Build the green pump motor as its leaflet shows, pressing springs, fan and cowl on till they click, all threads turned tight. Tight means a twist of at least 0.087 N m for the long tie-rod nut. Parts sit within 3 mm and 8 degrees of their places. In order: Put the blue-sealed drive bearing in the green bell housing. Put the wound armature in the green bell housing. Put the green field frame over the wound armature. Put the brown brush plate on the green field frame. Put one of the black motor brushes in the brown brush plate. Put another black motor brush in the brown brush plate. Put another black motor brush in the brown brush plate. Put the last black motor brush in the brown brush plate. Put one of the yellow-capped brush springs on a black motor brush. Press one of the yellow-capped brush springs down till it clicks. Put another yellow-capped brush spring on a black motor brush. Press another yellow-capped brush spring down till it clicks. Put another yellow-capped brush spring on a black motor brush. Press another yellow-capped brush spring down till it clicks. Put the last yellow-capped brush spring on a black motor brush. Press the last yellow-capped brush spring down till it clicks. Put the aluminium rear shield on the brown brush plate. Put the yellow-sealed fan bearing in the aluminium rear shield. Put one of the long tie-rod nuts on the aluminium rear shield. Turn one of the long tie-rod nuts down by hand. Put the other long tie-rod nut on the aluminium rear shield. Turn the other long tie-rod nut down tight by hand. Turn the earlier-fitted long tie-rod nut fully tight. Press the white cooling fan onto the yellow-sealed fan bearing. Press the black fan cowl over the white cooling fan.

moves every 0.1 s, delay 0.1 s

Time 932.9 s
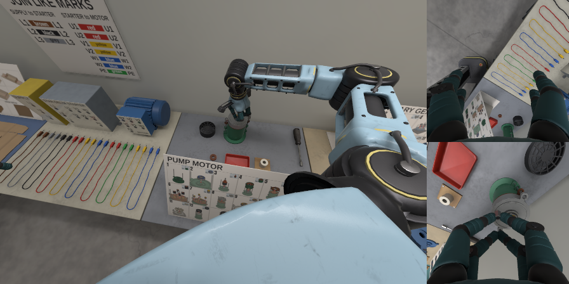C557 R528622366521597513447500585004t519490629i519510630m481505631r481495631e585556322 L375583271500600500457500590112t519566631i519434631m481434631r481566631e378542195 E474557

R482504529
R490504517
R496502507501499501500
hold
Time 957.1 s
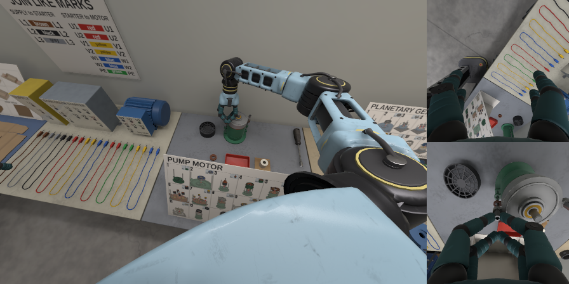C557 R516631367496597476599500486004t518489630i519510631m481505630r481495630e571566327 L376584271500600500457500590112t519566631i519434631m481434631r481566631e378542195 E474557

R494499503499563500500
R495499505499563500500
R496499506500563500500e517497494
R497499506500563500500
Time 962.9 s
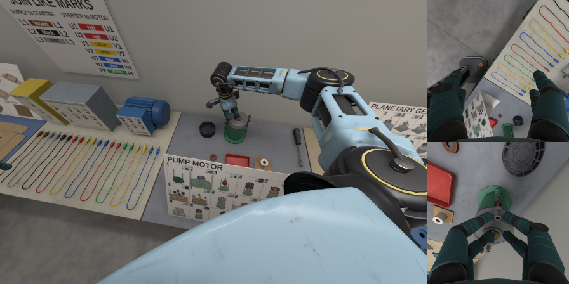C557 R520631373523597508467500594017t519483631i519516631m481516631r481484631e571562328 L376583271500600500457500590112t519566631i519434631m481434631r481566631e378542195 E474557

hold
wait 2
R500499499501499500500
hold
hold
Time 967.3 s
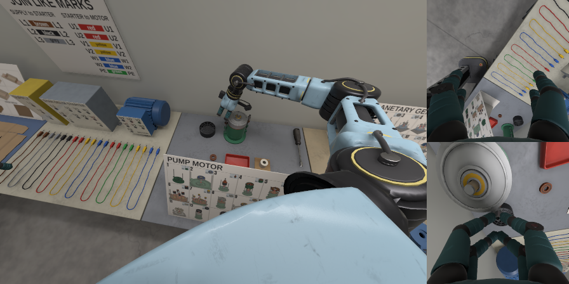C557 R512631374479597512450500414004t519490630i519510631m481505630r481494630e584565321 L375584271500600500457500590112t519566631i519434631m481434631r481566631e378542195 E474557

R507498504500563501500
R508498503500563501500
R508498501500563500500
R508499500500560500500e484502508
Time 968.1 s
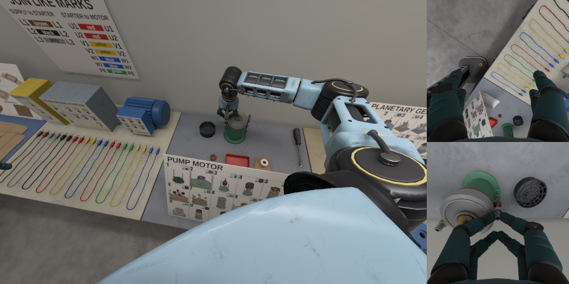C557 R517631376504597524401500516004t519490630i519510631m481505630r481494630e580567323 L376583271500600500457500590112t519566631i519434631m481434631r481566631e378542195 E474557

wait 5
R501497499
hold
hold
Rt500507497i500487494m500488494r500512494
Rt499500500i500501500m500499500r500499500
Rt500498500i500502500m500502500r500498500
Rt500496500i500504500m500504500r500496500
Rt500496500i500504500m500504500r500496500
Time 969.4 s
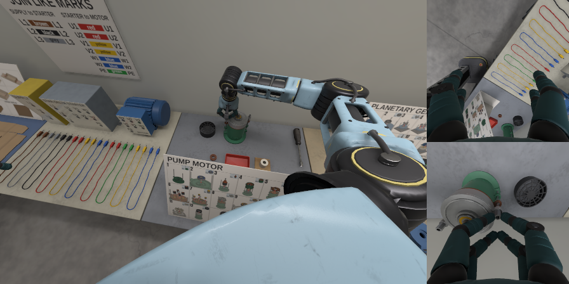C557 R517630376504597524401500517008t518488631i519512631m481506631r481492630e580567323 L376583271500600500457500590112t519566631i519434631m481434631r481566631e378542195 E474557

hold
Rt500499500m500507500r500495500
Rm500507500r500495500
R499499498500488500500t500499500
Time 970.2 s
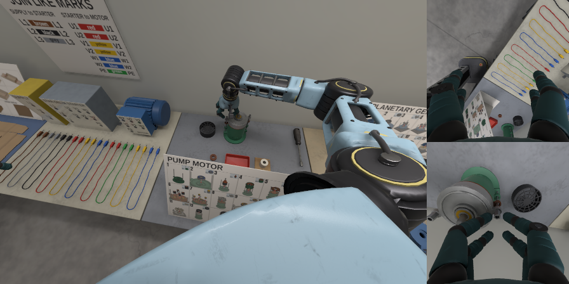C557 R516630376497597524401500485016t518483631i519516631m481516631r481484630e582566322 L376583271500600500457500590112t519566631i519434631m481434631r481566631e378542195 E474557

R494498494500429500500
R495498493500429501500
R496499492500429501500
R498499491501429501500e492498505
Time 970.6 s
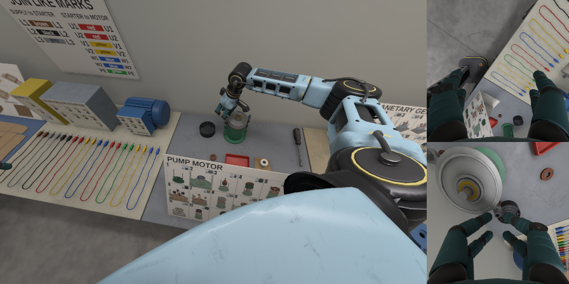C557 R513629374480597513444500417017t518483631i519516631m481516631r481483631e584565321 L375583271500600500457500590112t519566631i519434631m481434631r481566631e378542195 E474557

R500499490501429500500
R502499491501429500500
R504499491500429500500
R505499492500429500500
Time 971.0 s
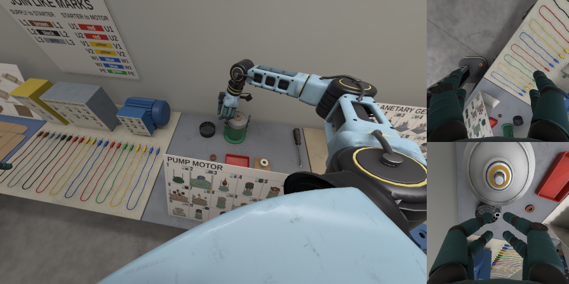C557 R512629371477597494524500403017t518483631i519516631m481516631r481483631e581565323 L375584271500600500457500590112t519566631i519434631m481434631r481566631e378542195 E474557

R506499492500429500500
R507499494500429500500
R508499496500429500500
R509500497500429500500
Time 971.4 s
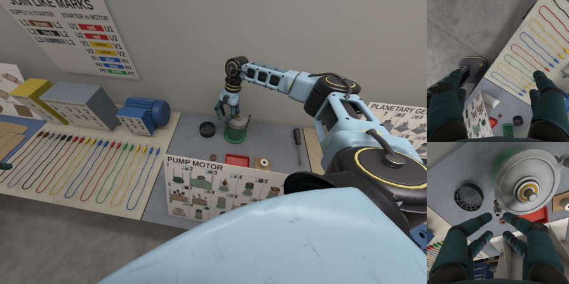C557 R514629368489597479588500453017t518483631i519516631m481516631r481483631e574565325 L376584271500600500457500590112t519566631i519434631m481434631r481566631e378542195 E474557

R509501499501430500500
R510503501501430500500
R509504503500429500500
R507504503500442500500
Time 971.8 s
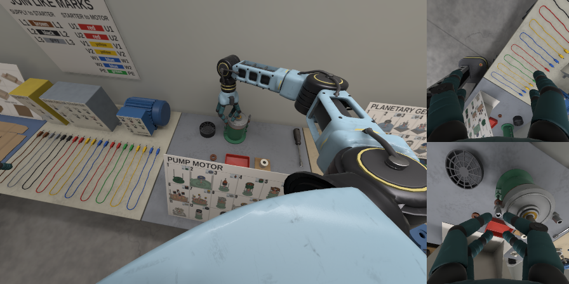C557 R518629368508597478594500534017t518483631i519516631m481516631r481483631e569565328 L376584271500600500457500590112t519566631i519434631m481434631r481566631e378542195 E474557

R504502502500464500500
hold
hold
hold
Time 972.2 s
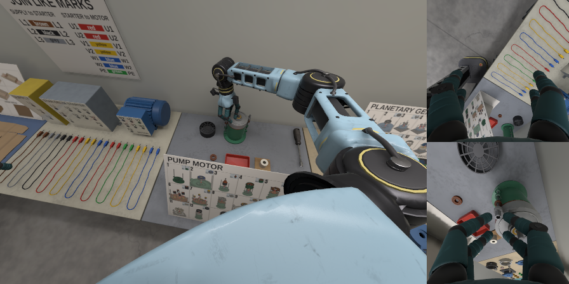C557 R519631369518597485564500576017t518483631i519516631m481516631r481483631e567564328 L376584271500600500457500590112t519566631i519434631m481434631r481566631e378542195 E474557

R501499499500500500500
hold
R501500499
R502501499
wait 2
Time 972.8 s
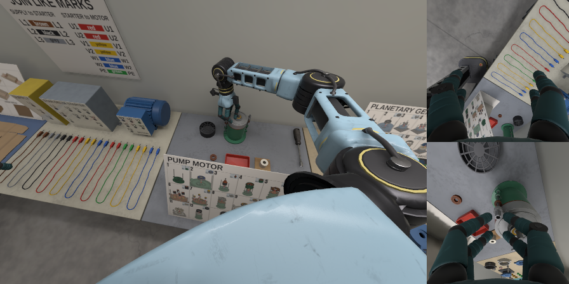C557 R520631369518597485564500577017t518483631i519516631m481516631r481483631e567564328 L376584271500600500457500590112t519566631i519434631m481434631r481566631e378542195 E474557

hold
R501500499
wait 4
R501501500
hold
hold
Ri500501500
hold
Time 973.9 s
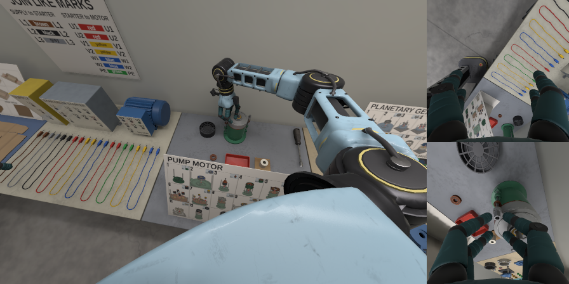C557 R520631369518597485564500577016t518483631i519516631m481516631r481483631e567564328 L376584271500600500457500590112t519566631i519434631m481434631r481566631e378542195 E474557

R501500499
Ri500502500
Rt500504500i500496500m500496500r500506499
hold
Rr500506500
Rt500504500i500496500m500496500r500505500
Ri500496500m500496500r500504500
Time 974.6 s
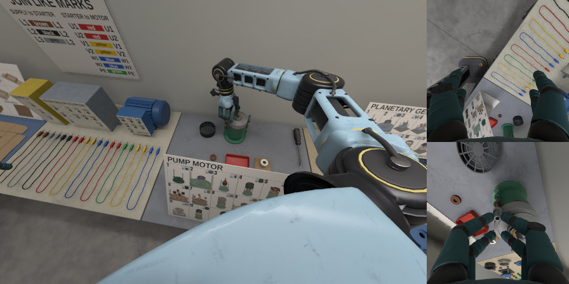C557 R520631369518597485564500577009t518487631i519512631m481513631r481489631e567564328 L376584271500600500457500590112t519566631i519434631m481434631r481566631e378542195 E474557

Rt500499500i500496500m500496500r500505500
Ri500501500m500496500r500505500
Rm500496500
Rm500496500
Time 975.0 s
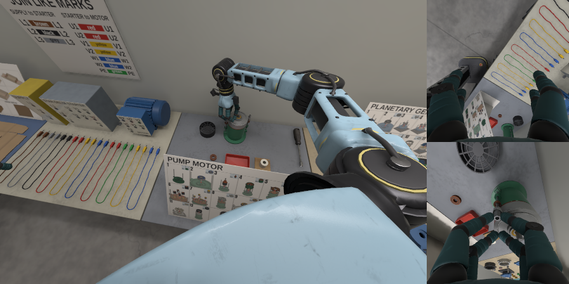C557 R520631369518597485564500577009t518486631i519512631m481509631r481494631e567564328 L376584271500600500457500590112t519566631i519434631m481434631r481566631e378542195 E474557

Rt500504499i500492497m500494497r500506497
Rt500512495i500480491m500483491r500518490
Rt500519491i500471484m500474483r500528482
R500499498500512500500t500519490i500470482m500472481r500529480
R498499496500533500500
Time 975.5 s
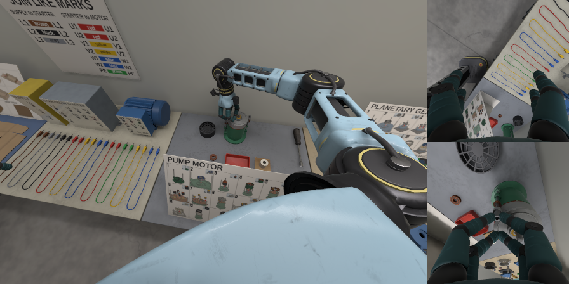C557 R520631369518597485564500577004t518489630i519509630m481506630r481496631e567565328 L376584271500600500457500590112t519566631i519434631m481434631r481566631e378542195 E474557

R495499495500552500500
R494499495500562500500
R493499496500565500500
R492499498500566500500e512502496
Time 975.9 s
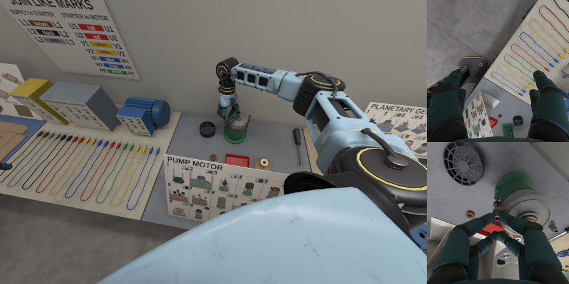C557 R518631368507597477596500528004t518489630i519509630m481506630r481496630e568566327 L376584271500600500457500590112t519566631i519434631m481434631r481566631e378542195 E474557

R492499500500567500500e515501495
R492499502500567500500e517500494
R493499503500567500500e519500493
R494499505500567501500e520498493
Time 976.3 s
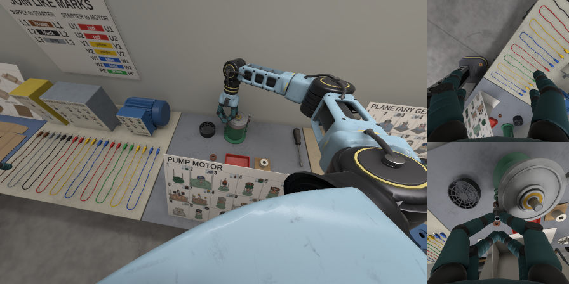C557 R514632368489597479588500452004t518489630i519509630m481506630r481496630e573566326 L376583271500600500457500590112t519566631i519434631m481434631r481566631e378542195 E474557

R495499506500567501500e520498492
R497499507500566500500
R498499508500566500500
R500499508500566500500
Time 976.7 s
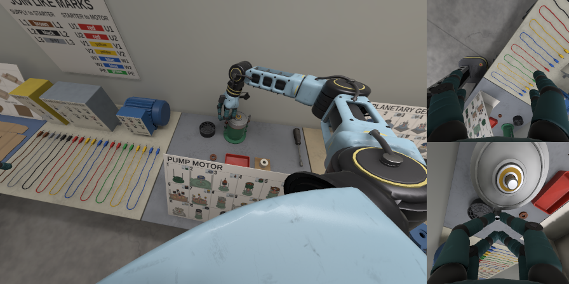C557 R512631371477597493527500404004t518489630i519509631m481506630r481496630e580566323 L375583271500600500457500590112t519566631i519434631m481434631r481566631e378542195 E474557

R502499508501567500500
R504499508500567500500
R505499507500567500500
R507499506500567500500
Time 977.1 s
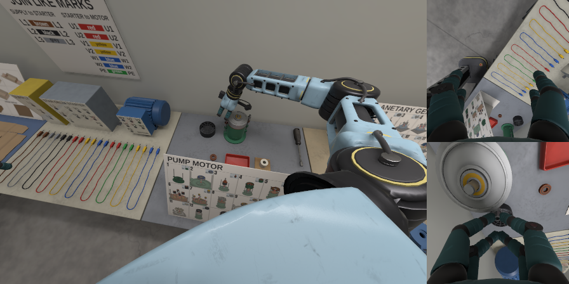C557 R513631374479597511451500413004t518489630i519509631m481506630r481496630e584565321 L376583271500600500457500590112t519566631i519434631m481434631r481566631e378542195 E474557

R507499504501555500500
R505499502501534500500
hold
hold
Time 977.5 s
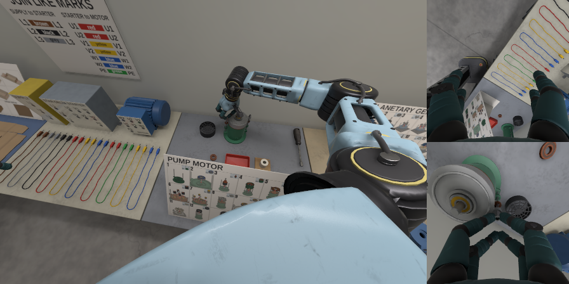C557 R514631375489597522411500454004t518489630i519509631m481506630r481496630e584566321 L376583271500600500457500590112t519566631i519434631m481434631r481566631e378542195 E474557

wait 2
Rt500509496i500484492m500485492r500515491
Rt500499500i500500501m500499500r500499500
Rt500498500i500502500m500502500r500498500
Rt500496500i500504500m500504500r500497500
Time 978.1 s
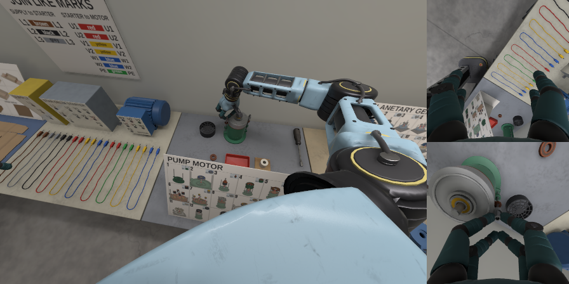C557 R514631376489597522410500456007t518488630i519511632m481507631r481494631e584566321 L376583271500600500457500590112t519566631i519434631m481434631r481566631e378542195 E474557

Rt500496500i500503499m500504500r500497500
hold
Rm500502500r500498500
Rt500497501
R500499499500490500500t500497501
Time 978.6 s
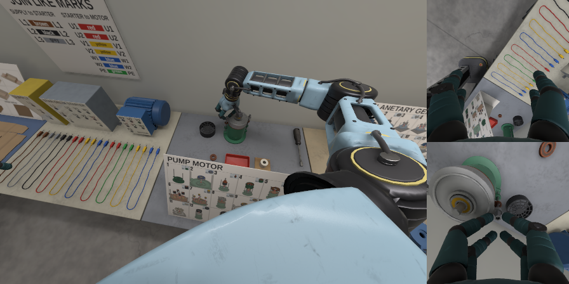C557 R514631376490597522410500455012t518486629i519514631m481511631r481491631e583566321 L376583271500600500457500590112t519566631i519434631m481434631r481566631e378542195 E474557

R498497497500471500500t500496501
R497496496500453500500
R497495494500443501500
R497496493500440501500t500501500i500501500m500504500r500494500
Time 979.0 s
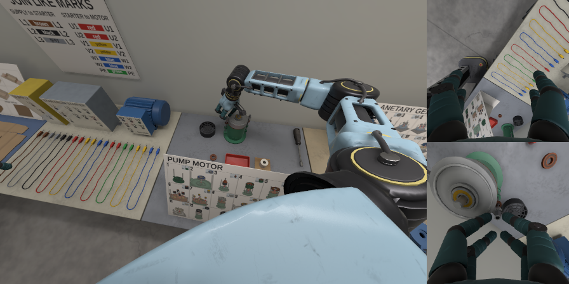C557 R514631375485597518426500433016t518482630i519514631m481512631r481490631e584566321 L376583271500600500457500590112t519566631i519434631m481434631r481566631e378542195 E474557

R497497492500439501500t500503500i500502500
R498499492500439500500t500502500m500504500r500494500
R500500492500440500500e487500507
R502501492500440500500t500500501e485499508
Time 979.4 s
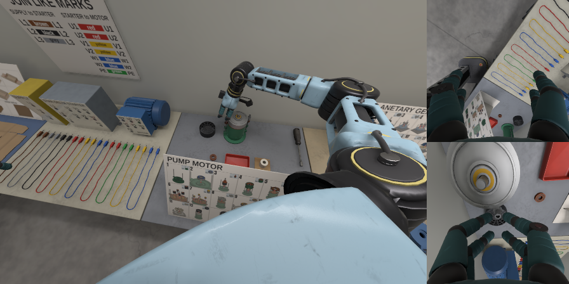C557 R512630372476597503487500401016t518484630i519516631m481515631r481485631e583566321 L375583271500600500457500590112t519566631i519434631m481434631r481566631e378542195 E474557

R503501492500440501500t500499501
R504503492500439501500
R505504493500439500500
R505504494500450500500
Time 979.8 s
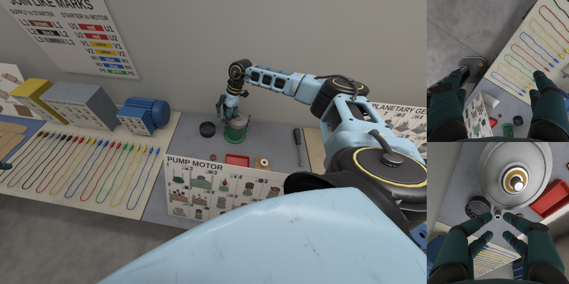C557 R513630369480597486555500417017t518484631i519516631m481516631r481483631e578566324 L376583271500600500457500590112t519566631i519434631m481434631r481566631e378542195 E474557

R504502497500469500500
R502501498
Ri500501501
hold
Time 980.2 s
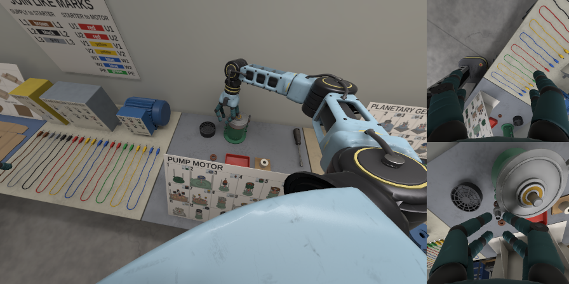C557 R514631368488597478586499449016t518483631i519516630m481516631r481483631e574566326 L376584271500600500457500590112t519566631i519434631m481434631r481566631e378542195 E474557

Ri500502501
hold
R501500501501501500500i500503501
hold
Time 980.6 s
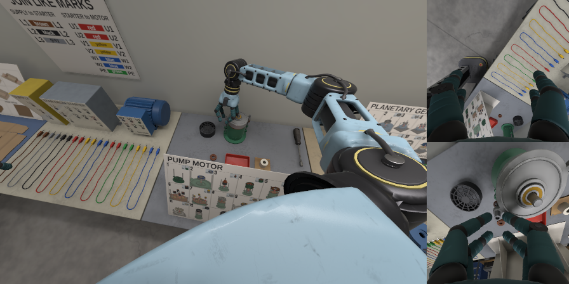C557 R514631368488597478586499449016t518483631i519515630m481516631r481483631e574566326 L376583271500600500457500590112t519566631i519434631m481434631r481566631e378542196 E474557

R502500501501502501500i500503501
R502500500501501501500
Ri500504502
hold
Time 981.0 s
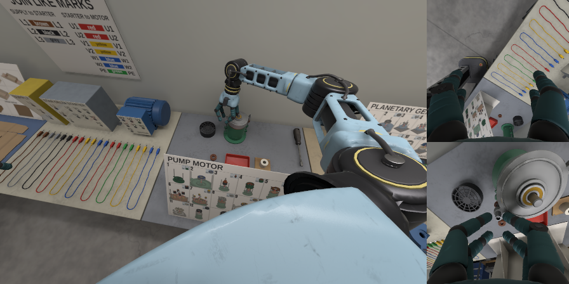C557 R514631368487597480586500448016t518483631i519515631m481516631r481483631e575566326 L376584271500600500457500590112t519566631i519434631m481434631r481566631e378542196 E474557

hold
Rt500505500i500496500m500496500r500505500
Ri500495500
Rt500505500i500495500r500505500
Rt500505500i500495500m500496501r500505500
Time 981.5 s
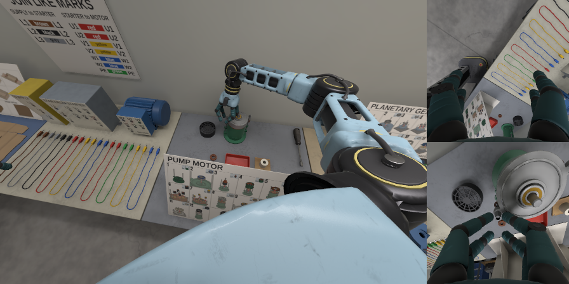C557 R514631368487597480586501448010t518487631i519513631m481514631r481486631e575566325 L376583271500600500457500590112t519566631i519434631m481434631r481566631e378542195 E474557

Rt500501500i500495500m500496501r500505500
Ri500499500m500496500r500505500
Rm500494500r500505500
Rt500503499i500497499m500498500r500501500
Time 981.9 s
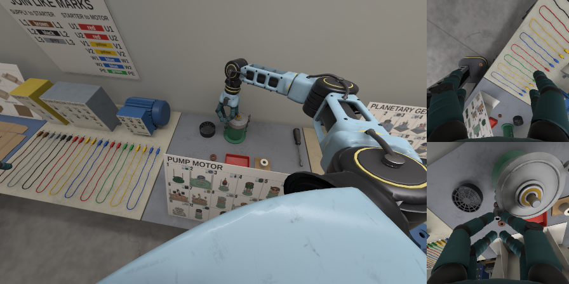C557 R514631369488597480586500448008t518488632i519511632m481510631r481492631e575566326 L375583271500600500457500590112t519566631i519434631m481434631r481566631e378542196 E474557

Rt500509497i500488496m500491496r500508496
Rt500514494i500480491m500484491r500516491
Rt500516492i500476487m500479488r500520488
hold
R500500499500505500500r500519489
R499500500500515500500
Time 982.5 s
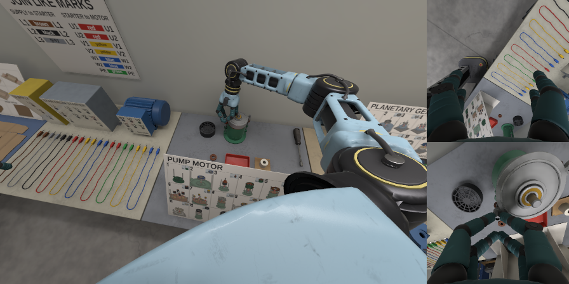C557 R514631368488597480586500448004t518490631i519510631m481506630r481495630e575566325 L376583271500600500457500590112t519566631i519434631m481434631r481566631e378542195 E474557

R498500501500523501500
R498500501500528501500t500511495i500483492m500487493r500513493
R498500501500524501500t501509496i500485493m500489494r500511494
Rt501508497i500487495m500491496r500509496
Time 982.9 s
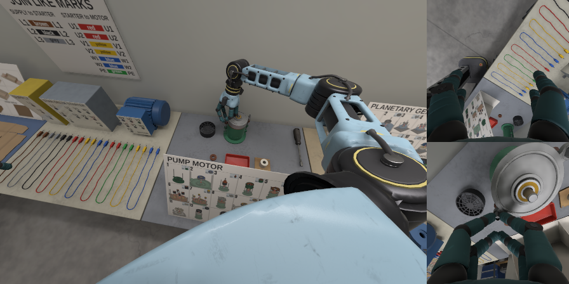C557 R514631369483597483572501431004t518490631i519510631m481506630r481495630e577566325 L375583271500600500457500590112t519566631i519434631m481434631r481566631e378542195 E474557

Ri500488495m500492496r500508496
Rt500507497
hold
R501500499500500500500t500508497i500486494m500491496r500509496
R500500500500503500500t500512496i500481491m500485493r500514493
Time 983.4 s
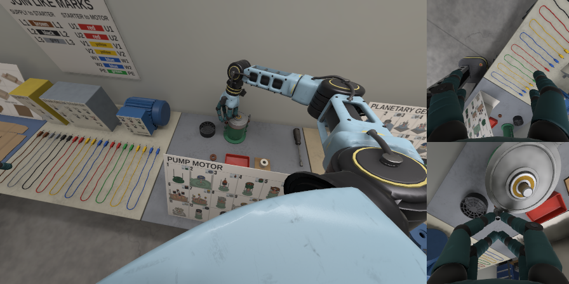C557 R513631369481597486563501422005t519490631i519511631m481506630r481495630e578566324 L375583271500600500457500590112t519566631i519434631m481434631r481566631e378542195 E474557

R499500501500517500500t500518491i500471483m500476485r500524485
R498500503500532500500t500517492i500473485m500478487r500522487
R498501504500544501500t500520490i500468481m500474483r500526483
R499501505500546501500t500522487i500464475m500470478r500530478
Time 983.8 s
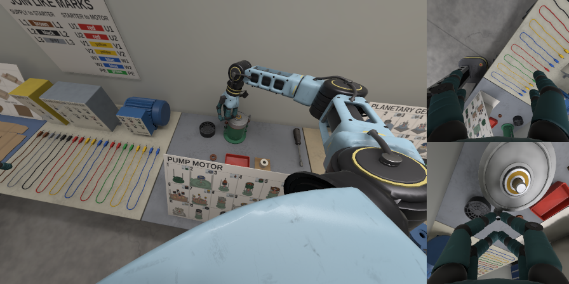C557 R513631370479597490544500410004t519491631i519510631m481505630r481495630e579566323 L375583271500600500457500590112t519566631i519434631m481434631r481566631e378542195 E474557

R500501503500533501500t500525484i500460470m500466473r500534473
Rt500528482i500457466m500463469r500537469
R500501500500506500500t500530479i500455460m500460464r500539464
Rt500531478i500454457m500459461r500540461
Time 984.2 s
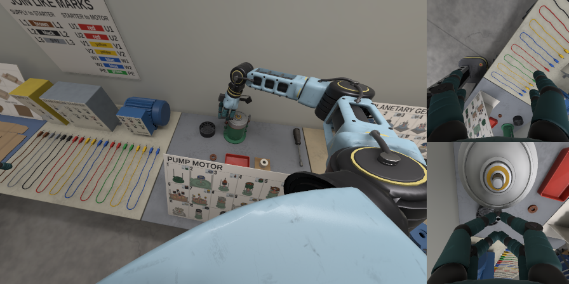C557 R512632372476597498509501400003t519491630i519510631m481505630r481496630e582566322 L375583271500600500457500590112t519566631i519434631m481434631r481566631e378542196 E474557

hold
Ri500454458
R501500500500508500500
R500500502500524501500
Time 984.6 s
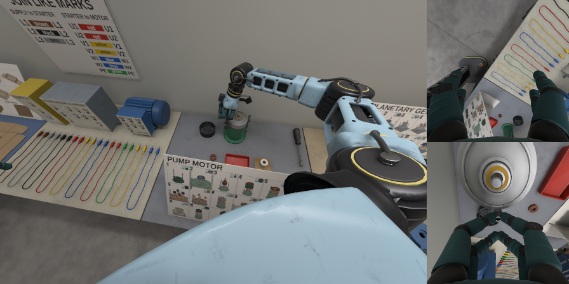C557 R512632372476597499507501400003t519491630i519510631m481505630r481496630e582566322 L375583271500600500457500590112t519566631i519434631m481434631r481566631e378542196 E474557

R501501504500538501500
R502501505500546501500
R502500504500540500500e503497499
R502500503500526500500
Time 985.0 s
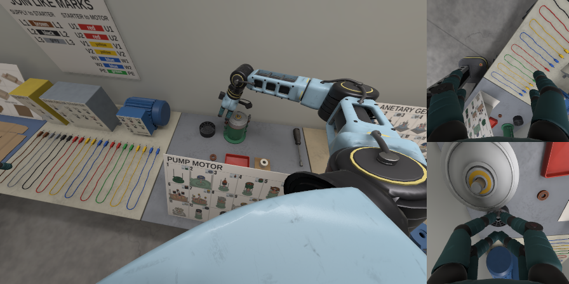C557 R512632373477597509465500406003t518491630i519510631m481505630r481496630e584566321 L375583271500600500457500590112t519566631i519434631m481434631r481566631e378542196 E474557

hold
Rt500528482i500456463m500462467r500537467
Rt500531479i500454457m500459461r500540461
hold
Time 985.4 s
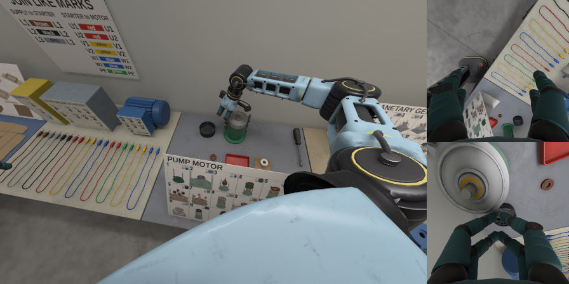C557 R513632374479597512451500413003t518491630i519510631m481505630r481496630e584565321 L375583271500600500457500590112t519566631i519434631m481434631r481566631e378542196 E474557

R500501500501501500500
R501501500501506500500
R501500501500513500500
R502500502500517500500
R502500502500519500500
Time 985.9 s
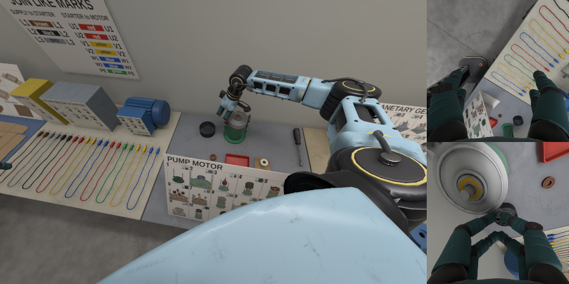C557 R513632374480597514446501416003t518491630i519510631m481505630r481496630e584565321 L375583271500600500457500590112t519566631i519434631m481434631r481566631e378542196 E474557

R502500502501518500500
R502501502500518501500
R502501502500517501500
R502501501500516500500
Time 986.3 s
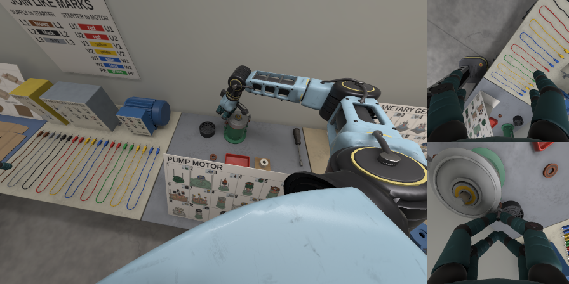C557 R514632375483597518429500430003t518491630i519510631m481505630r481496630e584565321 L375583271500600500457500590112t519566631i519434631m481434631r481566631e378542196 E474557

R502501501501516500500
R502501501501515500500
R502500501500515500500
R502501501500513500500
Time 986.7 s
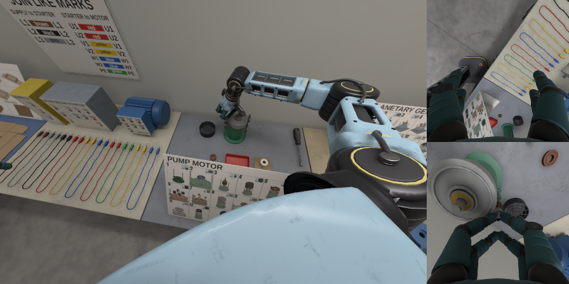C557 R514632375486597521417500444003t518491630i519510631m481505630r481496630e584566321 L375583271500600500457500590112t519566631i519434631m481434631r481566631e378542196 E474557

R501501501500509500500
hold
hold
hold
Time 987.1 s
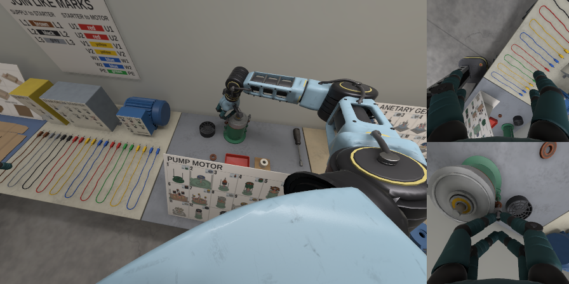C557 R514632376489597522411500454003t517491630i519510631m481505630r481496630e583566322 L375583271500600500457500590112t519566631i519434631m481434631r481566631e378542196 E474557

Rt501524485i500461470m500466473r500533473
Rt500509496i500485493m500487493r500513493
Rt500499500i500501500m500501500r500499500
Rt500497500i500503500m500503500r500497500
Rt500496500i500505500m500505500r500495500
Rt501493500i500506499m500507500r500492500
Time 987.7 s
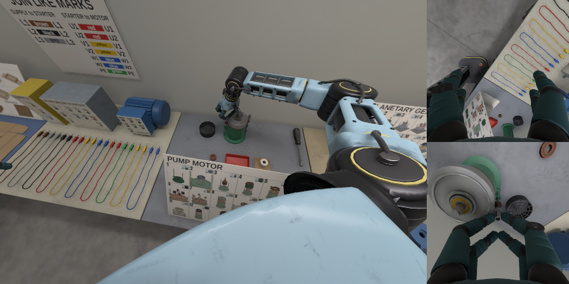C557 R514632376489597522411500455008t517488630i519513631m481508630r481493630e583566321 L375583271500600500457500590112t519566631i519434631m481434631r481566631e378542196 E474557

Rt501492501m500507501r500492501
Rt501492501i500502500r500494501
R502500499500497500500t501493502m500503501
R501498498500480500500t501493502i500499500m500502500r500498500
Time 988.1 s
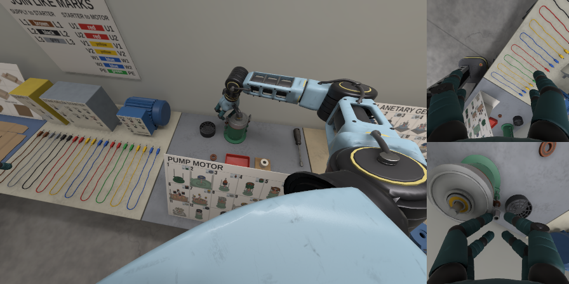C557 R514632376489597522411500455017t518484630i519517631m481515631r481485631e584566321 L376583271500600500457500590112t519566631i519434631m481434631r481566631e378542195 E474557

R500496496500460500500
R499496495500445500500r500499500
R498496494500438500500
R498497493500437500500e496496503
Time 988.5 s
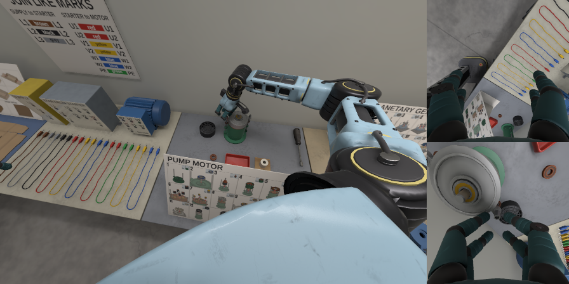C557 R513631374481597515440500420022t519479632i519517631m481516631r481484631e585566321 L376583271500600500457500590112t519566631i519434631m481434631r481566631e378542195 E474557

R498497492501437500500t500504500
R499498491501437500500t500505499
R501499491500437500500
R503500492500437500500
